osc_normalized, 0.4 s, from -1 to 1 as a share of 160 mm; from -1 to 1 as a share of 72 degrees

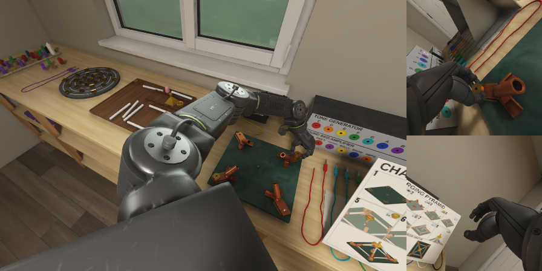R 511 -289 371, 58 27 -76, 69 32 64, 28, tips 13 19 105, 20 59 105, 5 60 105, -8 34 55, -18 33 50. L 602 325 42, 0 1 -100, -53 85 1, 21, tips 19 -21 104, 21 -55 106, 5 -54 106, -9 -36 47, -18 -35 42. Base. Head 68 48. Camera 83 73 629, 25 62 -74, 93 -37 0

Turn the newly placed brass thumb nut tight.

[-0.002, 0.003, 0.001, 0.000, 0.000, 0.000, 0.30, 0.000, 0.000, 0.000, 0.000, 0.000, 0.000, 0.000, 0.000, 0.000, 0.000, 0.000, 0.000, 0.000, 0.000, 0.000, -0.001, 0.007, 0.001, -0.002, 0.004, 0.420, 0.36, -0.033, -0.026, 0.000, -0.002, 0.003, -0.007, 0.000, 0.020, -0.001, 0.003, 0.011, 0.050, 0.003, 0.010, 0.048, 0.000, 0.000, 0.000, 0.000, 0.000]
